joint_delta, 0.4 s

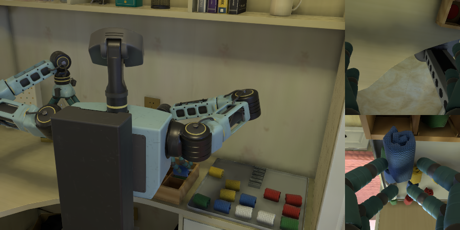R joints 104 33 -107 130 97 -101 100, 309 -159 142, -4 -43 -90, 100 -9 0, 32, tips 19 -24 131, 19 24 130, -19 13 127, -19 -13 128. L joints 128 91 -97 130 -69 114 -46, 311 342 289, 0 0 -100, 0 -100 0, 112, tips 19 66 131, 19 -66 131, -19 -66 131, -19 66 131. Torso joints 658. Base. Camera -824 -389 808, 90 23 -37, 26 -97 3

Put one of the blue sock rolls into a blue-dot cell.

R473439505474511516567485t500506498i500489497m500500500r500500500 L500500500500501500500500 B500500500
